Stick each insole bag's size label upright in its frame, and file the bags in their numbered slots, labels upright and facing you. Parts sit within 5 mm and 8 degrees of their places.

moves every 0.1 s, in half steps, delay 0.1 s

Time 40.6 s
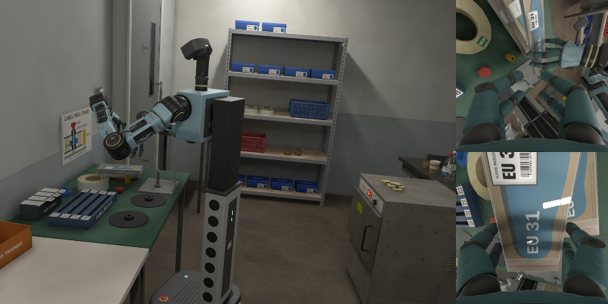C515 R383644743481591464515539591100t519442631i519558631m481558631r481442631e459619794 L372610713527581551538442572026t518521631i519479631m481479631r481521631e395603630

R562446397435528509500
R558450402437526507500
R551456418447520506500
R539466437458514505500
R525478462472508502500
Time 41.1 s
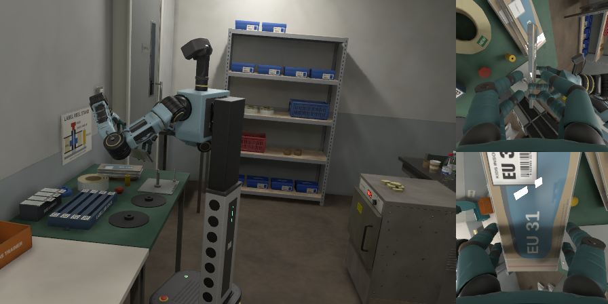C515 R393633724466569436525572564100t519442631i519558631m481558631r481442631e477629787 L372610713527581551538442572026t518521631i519479631m481479631r481521631e395603630

hold
hold
hold
hold
hold
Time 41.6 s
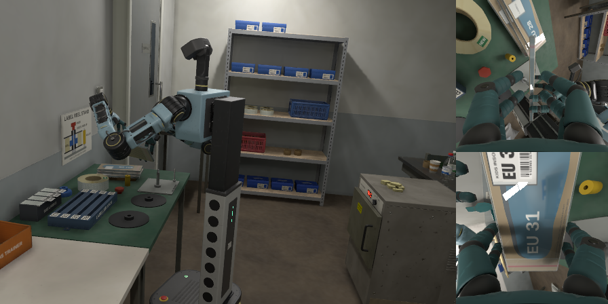C515 R397630717462558428528582551100t519442631i519558631m481558631r481442631e482630784 L372611713527582551538442572026t518521631i519479631m481479631r481521631e395603630

hold
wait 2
L507514509
L513528517
L516544527
L518548529
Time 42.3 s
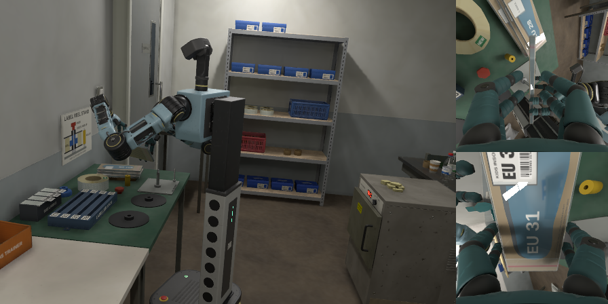C515 R397630717462558428527582551100t519442631i519558631m481558631r481442631e482630784 L373613714527581551538442572026t518521631i519479631m481479631r481521631e395603630

L516542527
L512530521t500495500i500505500m500505500r500496500
L509518513
L508510507t500495500i500505500r500496500
Lt500495500i500505500m500505500r500496500
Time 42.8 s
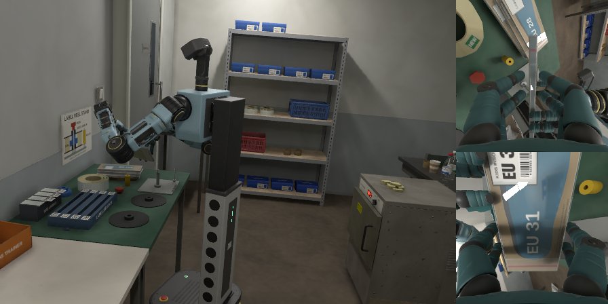C515 R397630717462558428527582551100t519442631i519558631m481558631r481442631e482630784 L375620719528581551538442572019t518517631i519482631m481483631r481518631e397607632

Lt500495500i500505500m500505500r500496500
L502500500t500495500i500505500m500505500r500496500
Lt500494500i500505500m500505500r500496500
Lt500500499i500501500m500500499r500496501
Rt500504501i500494501m500494501r500505501 Lt500500499m500500499r500496500
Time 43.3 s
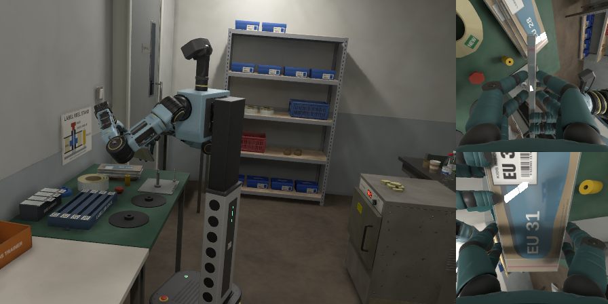C515 R397630717462558428528582551100t519442631i519559631m481558631r481442631e482630784 L375621719527581551538442572009t518512632i519487632m481487632r481514631e397607632

Rt500501500i500498500m500498500r500502500 Lt500495498i500505498m500505498r500497499
R506496502t500499500i500501500m500501500r500499500 Lt500490497i500511495m500511496r500492496
R511486515t500496500i500503500m500503500r500497500e506500502 Lt500487495i500517492m500517493r500486493
R518476527t500495500i500505500m500505500r500495500 Lt500488495i500519492m500517493r500485493
R527464544t500493500i500506500m500506500r500493500 Lr500485493
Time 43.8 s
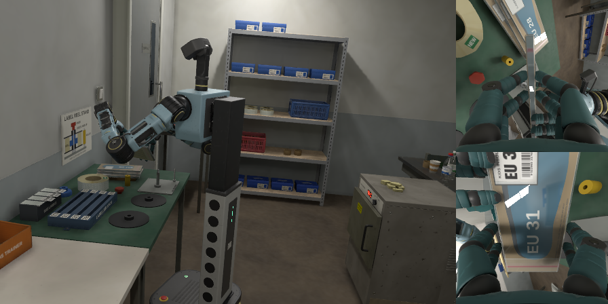C515 R397629718462558428527582551106t519439631i519561631m481561631r481440631e482630784 L375621719527581551538442572007t518510631i519487631m481489630r481512631e397607632

R530460555502500502500i500504500r500495500 L502498498498502502500i500518492
R526476556510498505500 L498502480497508508500
R516502553522496506500 L491506457495518516500
R509528559535492509500 L482512424492532527500
R505546567545490512500t500501500e505482544 L476518398489544535500
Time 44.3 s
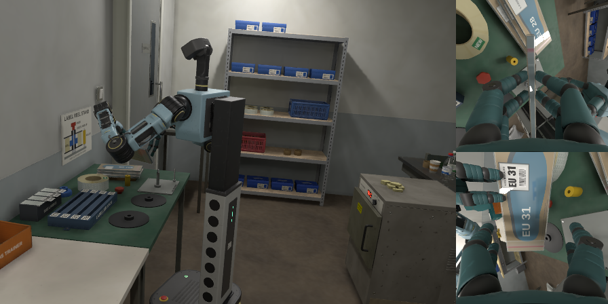C515 R402625729461561431525579556112t519433631i519566631m481567631r481434631e486629790 L374622715526584548545446571007t518510631i519488631m481489631r481512631e398606630

R506558581555488514500e508478551 L470522377487554541500
R507566589563484513500e510474553 L468524365485560543500
R507568595567482511500 L467524361481566541500
R508570597567480509500 L465524359479568538500
R507568593564480505500 L465526359477568536500
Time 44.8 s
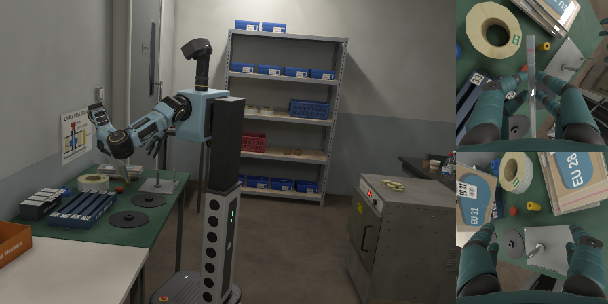C515 R402636744460579453513555582112t519434631i519566631m481567631r481434631e487624801 L368626692517593533578467553007t518510631i519488631m481489631r481512631e402597615

R505562587560480503500 L465526359475568534500
R506552571550484502500 L465526357474566530500
R506540557540486501500 L465526357474562526500
R505524535524492500500 L468532367480552521500
Re496496506 L473536386487540515500e516346475
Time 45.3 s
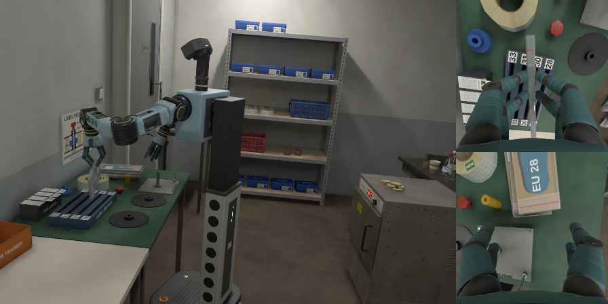C515 R403649762462591484499517599112t519434631i519566631m481567631r481434631e488618809 L359633659504599511599495509007t518510631i519488631m481489631r481512631e410580600

L481536414493526509500e507378492
L487534439e504428500
R502500502 L495534465
L499532484
L503528492500500500500
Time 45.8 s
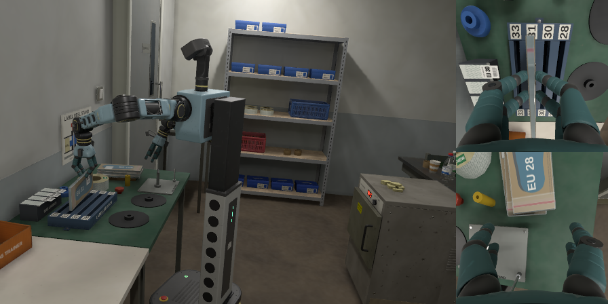C515 R403650764463592487498514599112t519434631i519566631m481567631r481434631e488618810 L355641644500600507600500494007t518510631i519488631m481489631r481512631e412558598

L503522492
L503516490
L503514490
L502518496496500502500
L502526500494500502500
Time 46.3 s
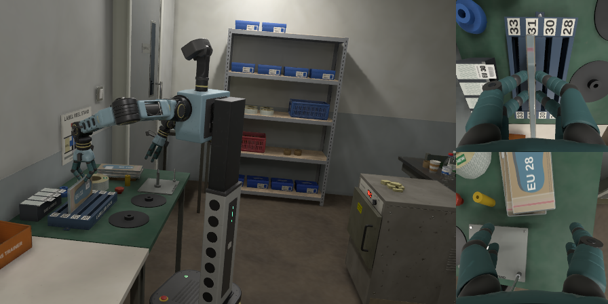C515 R403650764462592486498514599112t519434631i519566631m481567631r481434631e488618810 L355645643500600506600500494007t519510631i519488631m481489630r481512630e412561597

L502538506492500501500
L503544508492500499500
L504542504
L502534500
L504524498
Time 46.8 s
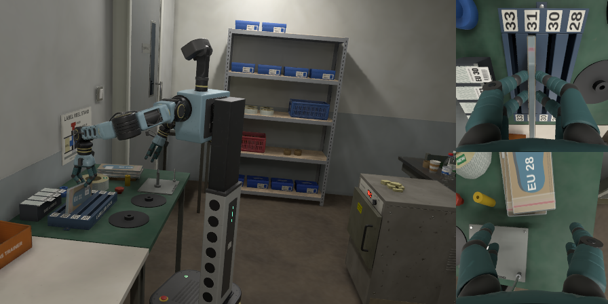C515 R403650764463592486498514599112t519434631i519566631m481567631r481434631e488618810 L355651643500600500600500494006t518511631i519488631m481489631r481511630e413574598

hold
hold
hold
hold
hold
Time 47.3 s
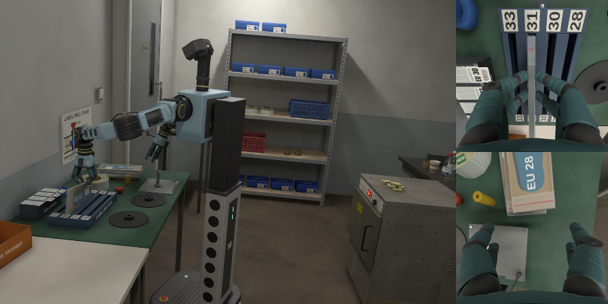C515 R404650764462592486498514599112t519434631i519566631m481567631r481434631e488618810 L355651643499600500600501494006t518510631i519488631m481489631r481511630e413576598

R494500496
R492500495
hold
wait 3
L504510498
L504498500
